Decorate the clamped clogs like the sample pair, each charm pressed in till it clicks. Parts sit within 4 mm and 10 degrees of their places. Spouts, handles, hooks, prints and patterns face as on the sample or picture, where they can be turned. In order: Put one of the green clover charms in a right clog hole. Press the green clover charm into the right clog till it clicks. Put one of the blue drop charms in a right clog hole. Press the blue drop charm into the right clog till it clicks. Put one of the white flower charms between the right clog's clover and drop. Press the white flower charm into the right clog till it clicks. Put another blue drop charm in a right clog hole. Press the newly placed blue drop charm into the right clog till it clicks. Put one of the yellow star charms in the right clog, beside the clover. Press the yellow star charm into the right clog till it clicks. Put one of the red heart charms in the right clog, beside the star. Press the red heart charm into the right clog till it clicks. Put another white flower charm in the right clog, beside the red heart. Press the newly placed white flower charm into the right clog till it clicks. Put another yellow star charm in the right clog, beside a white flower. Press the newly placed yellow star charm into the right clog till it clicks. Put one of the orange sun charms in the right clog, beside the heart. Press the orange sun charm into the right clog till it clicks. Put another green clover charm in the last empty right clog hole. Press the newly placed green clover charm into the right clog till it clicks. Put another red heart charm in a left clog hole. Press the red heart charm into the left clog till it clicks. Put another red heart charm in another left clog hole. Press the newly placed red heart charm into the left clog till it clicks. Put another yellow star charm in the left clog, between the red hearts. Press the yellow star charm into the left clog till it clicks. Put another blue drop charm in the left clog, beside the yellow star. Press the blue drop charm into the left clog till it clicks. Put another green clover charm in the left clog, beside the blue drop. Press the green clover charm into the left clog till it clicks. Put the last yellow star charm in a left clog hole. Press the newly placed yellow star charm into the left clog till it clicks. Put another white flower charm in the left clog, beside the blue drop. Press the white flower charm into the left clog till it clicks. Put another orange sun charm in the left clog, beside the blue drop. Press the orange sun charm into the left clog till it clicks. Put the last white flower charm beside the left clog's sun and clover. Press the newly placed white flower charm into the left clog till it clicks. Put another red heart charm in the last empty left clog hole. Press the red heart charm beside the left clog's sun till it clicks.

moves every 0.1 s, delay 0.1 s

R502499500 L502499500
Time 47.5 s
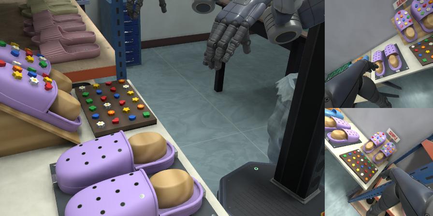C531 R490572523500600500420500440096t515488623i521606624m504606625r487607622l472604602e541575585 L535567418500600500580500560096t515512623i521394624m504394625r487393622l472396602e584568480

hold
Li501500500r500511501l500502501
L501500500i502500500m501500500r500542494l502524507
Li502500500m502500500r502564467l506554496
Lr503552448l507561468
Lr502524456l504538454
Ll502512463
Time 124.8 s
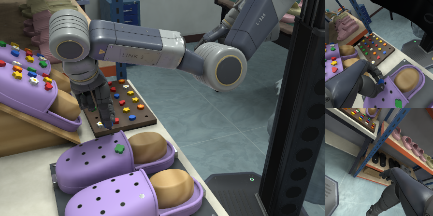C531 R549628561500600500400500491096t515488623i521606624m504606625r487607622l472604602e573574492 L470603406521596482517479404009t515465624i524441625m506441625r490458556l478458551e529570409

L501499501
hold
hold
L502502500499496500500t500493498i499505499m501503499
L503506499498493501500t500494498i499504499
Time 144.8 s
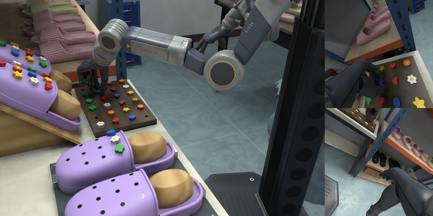C531 R549628561500600500400500491096t515488623i521606624m504606625r487607622l472604602e573574492 L450623484500600500574500432013t515468624i524440626m506440625r490460566l479461559e538584436

Lt501494498i499502499m500502498r500500498l500500499
Lt501488497i499502499m500502498r500500497l500500497
Li499503498m500503498
Li499505498m499505498r500500497
L501498500r500500497l501499498
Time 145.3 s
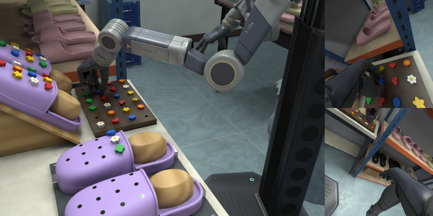C531 R550628561500600500400500491096t515488623i521606624m504606625r487607622l472604602e573574492 L450623484500600500573500432011t515466624i524440625m507441625r490460564l479461557e538584436

L501496500l501499498
L501492500r500500497l501499498
L500486500500499501500l500500498
L500476499501494500500r499500497l500500498
L501468496502490499500
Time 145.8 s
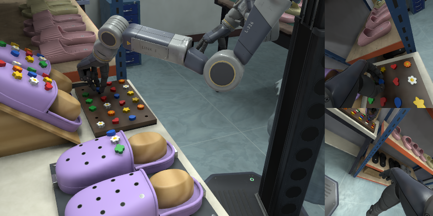C531 R549628561500600500400500491096t515488623i521606624m504606625r487607622l472604602e573574492 L450620484500600500574500433010t515466624i523441625m506442625r491460560l479460554e538584436

L503468481502488499500m500504499r500499498l500499498
L504473464502487498500
L505480455502487498500e507503487
L505485452502487498500r499499499l500499499
L505489451502487498500
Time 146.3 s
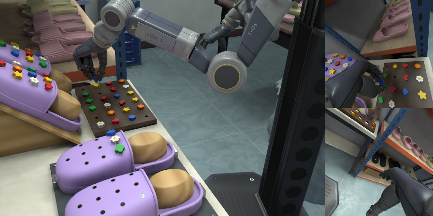C531 R550628561500600500400500491096t515488623i521606624m504606625r487607622l472604602e573574492 L451605470502600504587501451010t515466624i523441625m506442625r491459557l479459552e540585433

L505490450502488498500
L505491451501488498500r500498499
L505492451501487498500
L506493450502487498500
L506493450502488498500
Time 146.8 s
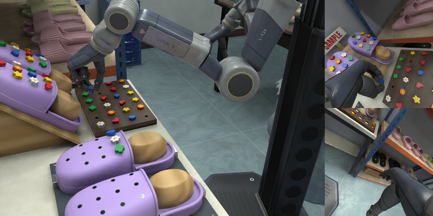C531 R549628561500600500400500491096t515488623i521606624m504606625r487607622l472604602e573574492 L454600443503600509596499474010t515466624i523441625m506442625r490457556l478458551e544586428

L505493450501488497500
L505494450501487497500
L505495450501487497500
L505495450501488497500
L505496450501488497500
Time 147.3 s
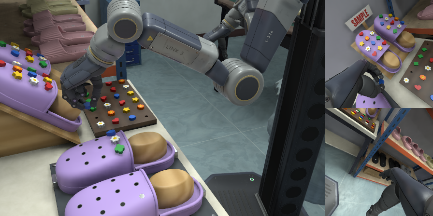C531 R549628561500600500400500491096t515488623i521606624m504606625r487607622l472604602e573574492 L456597412506599514600494500010t515466624i523441625m506442625r490457556l478458551e542584420

L505497450501487498500
L506500451501487497500
L506504453501488497500t499491497
L505512463501488497500
L505519476501488497500
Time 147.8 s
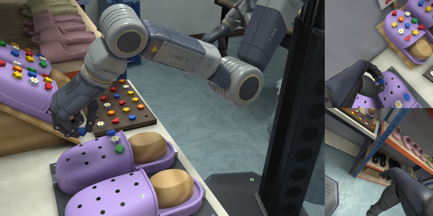C531 R550628561500600500400500491096t515488623i521606624m504606625r487607622l472604602e573574492 L459597388508598518597489521010t515466624i523441625m506442625r490457556l478458551e540581414

L503518490500491498500
L502513499500494499500t501494498i500503499m501503498
L501507503r500500501
Lt501494499l500501501
Lm500503499r500501501
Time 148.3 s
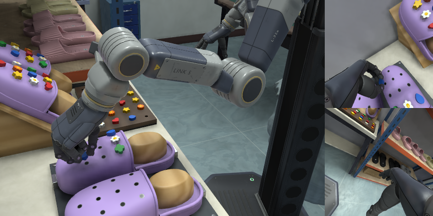C531 R550628561500600500400500491096t515488623i521606624m504606625r487607622l472604602e573574492 L460605381508597521593485535011t514467624i524441625m507441625r490457556l478458551e541582415

L501499501
hold
hold
hold
L501498502
hold
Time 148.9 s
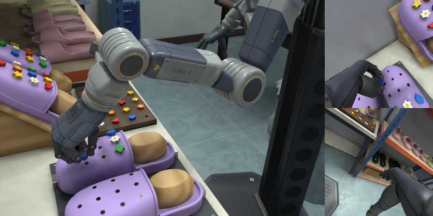C531 R549628561500600500400500491096t515488623i521606624m504606625r487607622l472604602e573574492 L460605382508598521593485534011t514467624i524441625m507441625r490458557l478459552e541582415

L501499501
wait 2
L502503501t501494498
L502506501t501495499i499502500m499502499r500500501l501500501
L502506502500499500500t501496499r500500502
L501505502l501501502
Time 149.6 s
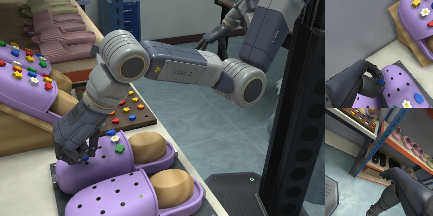C531 R549628561500600500400500491096t515488623i521606624m504606625r487607622l472604602e573574492 L460607382508598521593485534011t514467624i524441625m507441625r490458557l478459552e542582415

L501504502r500501502
L501503502t500497499i500502499
L501502502t500499500i500501500m500501500r500500499l500499499
L501501501t500501500i500499500m500499500l500499499
Lt500502500i500497500m500497500
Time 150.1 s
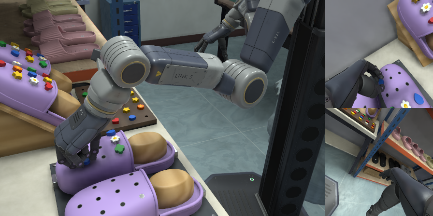C531 R549628561500600500400500491096t515488623i521606624m504606625r487607622l472604602e573574492 L460609382508597521592485535012t514468625i524440626m506441625r490458559l479459553e543583416

Lt500503500i500496500m500496500
L501498501t500504500i500496500m500496500
Lt500502500i500496500m500497500r500500502l500500501
Lt501501500i500498500l501502503
Ll500502503
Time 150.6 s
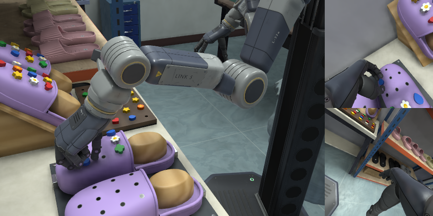C531 R549628561500600500400500491096t515488623i521606624m504606625r487607622l472604602e573574492 L460609382508597521592485535021t514472625i524436626m506436625r490458559l478459553e543583416

L501498500r500500502l500500502
L499492499499500502500m500499500l500500502
L497487497498500504500t500503500i500497500m500496500r500500502
L490490495498499505500t500504500i500496500m500495500r500500502l500500502
L485497495498499505500
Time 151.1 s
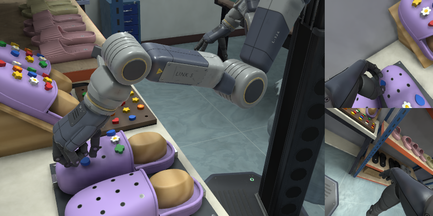C531 R550628561500600500400500491096t515488623i521606624m504606625r487607622l472604602e573574492 L459606381504598519593489536025t515473625i524433626m506433625r490458562l478461557e542583415

L490506498r500500502l500500502
L498512502
L503519505r500501501
L504526507r500501501l501500501
L504527507
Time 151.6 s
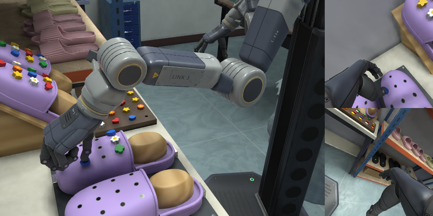C531 R550628561500600500400500491096t515488623i521606624m504606625r487607622l472604602e573574492 L455608380500598517593494536030t515475624i524431626m506431625r490458565l478461559e542583416

Lr500501501
hold
Lt500504502
L502523504
L500506501t500504503
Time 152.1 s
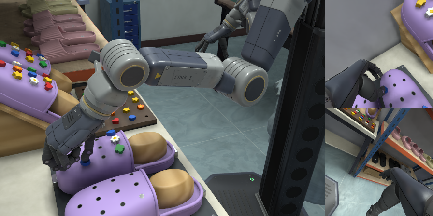C531 R550628561499600500400499491096t515488623i521606624m504606625r487607622l472604602e573574492 L455608380500598517593494536028t515474623i524431626m506431625r490460566l479461560e542583416

L499487499500501499500t500502502i500503500m500503500
L501476506499505502500i500502500m500501500
L506474518497509504500t501493498i499506499m500504499r500500499l500500499
L513484536497511503500t501488497i499506498m500505498r500500497l500500497
L515493549497512502500t500497499i500501499m501500500r500500501l500501500
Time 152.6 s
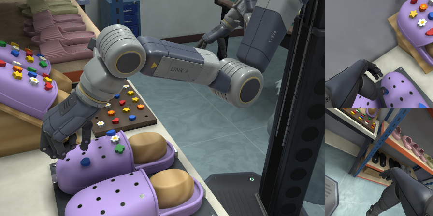C531 R549628561500600500400500491096t515488623i521606624m504606625r487607622l472604602e573575492 L455602383501599516595494529026t515474625i524433626m506433625r490460566l479461560e541582416

L515499554498512502500t500497500i500501500m501500500r499500500l500500499
L514502554498512502500t499505501i501497501m500498501r500500502l500500502
L514503554498512501500m500500501l500500501
L515504553498512501500
L515505553498512501500
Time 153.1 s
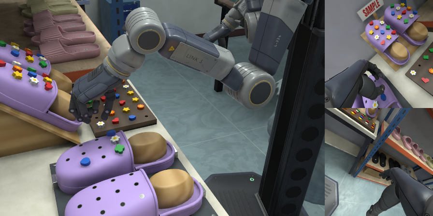C531 R549628561500600500400500491096t515488623i521606624m504606625r487607622l472604602e573574492 L464601414501599511600499505022t515471624i524435625m506434625r490460566l478461560e554591427

L515505554498512501500
L514506554498512501500
L514508553498512501500
L515509552498511501500
L515510552498511501500
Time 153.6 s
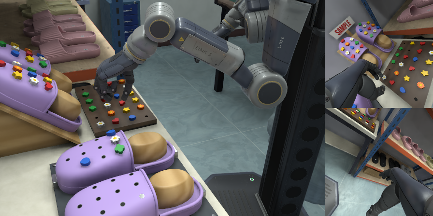C531 R550628561500600500400500491096t515488623i521606624m504606625r487607622l472604602e573574492 L471604441500600506599501484023t515472624i524434625m507434625r490460566l478461560e562593433

L514511552498512501500
L514514550498512500500
L512520542498512500500
L509524531498511501500
L505521517498509501500
